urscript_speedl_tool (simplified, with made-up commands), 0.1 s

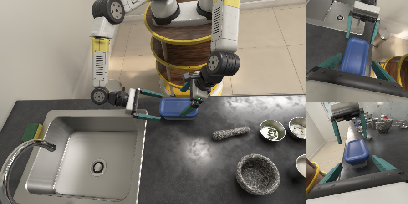R -113 748 432, 91 41 -9, -10 0 -100, 110. L 1 703 422, -50 86 6, 11 0 99, 110. Camera 803, -15 84 52, 98 18 0

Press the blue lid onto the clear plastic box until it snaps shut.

right: speedl(in_tool([0.093, -0.027, -0.137, 0.00, 0.00, 0.00]), a=5)
right: rq_move(1)
left: speedl(in_tool([0.029, 0.045, -0.127, 0.00, 0.00, 0.00]), a=5)
left: rq_move(0)
